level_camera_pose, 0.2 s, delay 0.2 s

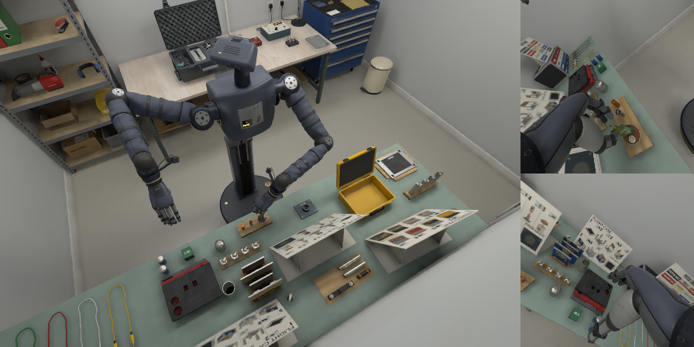R -374 928 479, 0 100 0, 46 0 -89, 96, tips 15 -12 123, 21 106 124, 4 106 125, -13 107 122, -28 104 102. L -23 1194 611, 0 100 0, 89 0 46, 26, tips 15 -26 125, 24 -67 126, 6 -67 125, -10 -40 66, -22 -39 59. Base. Camera 2153, -2 82 57, 100 3 0
R407732370500600500546500411096t500500500i500500500m500500500r500500500l500500500 L494799403500600500589500546026t500500500i500500500m500500500r500500500l500500500 B500500500

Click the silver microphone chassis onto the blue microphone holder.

L494811403500600500589500545026i500501500m500501500l500500501
